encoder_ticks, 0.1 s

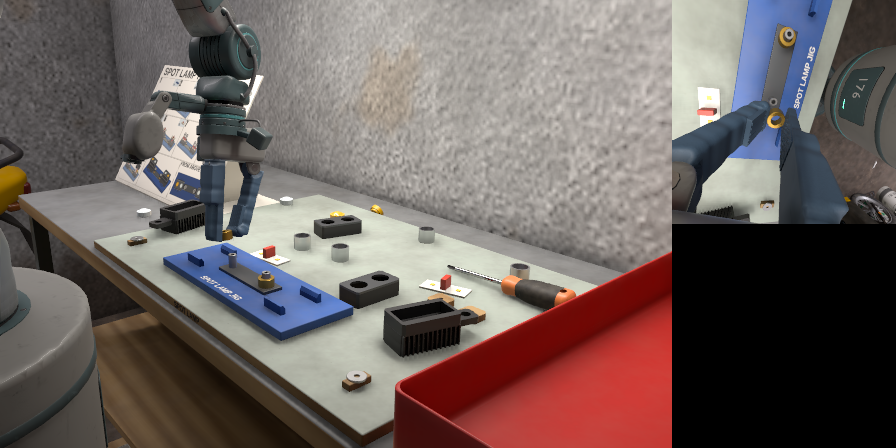R joints -12 22 126 -9 46 -66, 390 51 83, -21 -16 -96, -97 10 20, 19. Torso joints 133. Base. Camera -63 -675 362, 65 70 -30, 73 -68 0
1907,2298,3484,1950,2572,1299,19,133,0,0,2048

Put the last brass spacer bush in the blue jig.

1917,2310,3488,1930,2561,1303,14,133,0,0,2048
